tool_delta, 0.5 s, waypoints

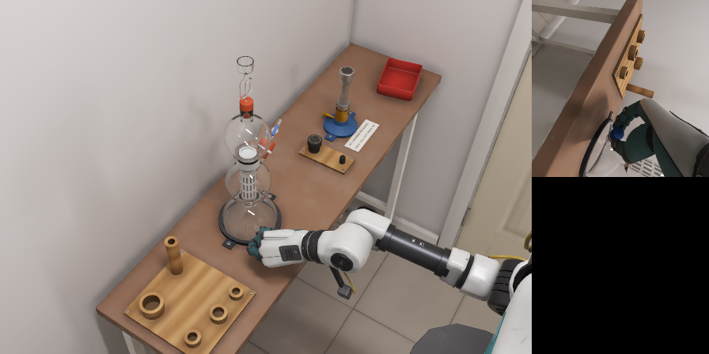R 1 1041 775, -32 49 81, -91 8 -40, 15, tips 15 33 124, 25 62 125, 10 63 126, -10 43 56, -22 41 51. Base. Camera 1872, 0 74 68, 100 0 0

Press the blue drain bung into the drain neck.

R502499497500501499502t500498500i500502500m501502500r500499500l500500500 B499500500
